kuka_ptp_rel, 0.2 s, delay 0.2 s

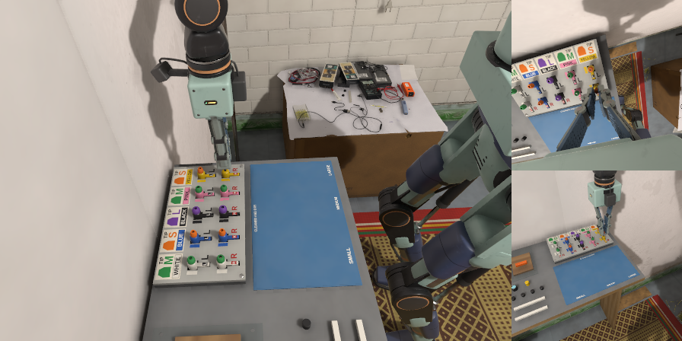R joints -13 45 4 92 -4 44 10, 553 144 62, 0 0 -100, 15 -99 0, 9. Torso joints 407. Base. Camera 416 611 514, 11 -69 -72, -99 -13 -4

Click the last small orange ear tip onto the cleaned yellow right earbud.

PTP_REL {A1 -0.01, A2 0.05, A3 0.00, A4 -0.01, A5 -0.02, A6 -0.04, A7 0.02}
GRIP(8.1)
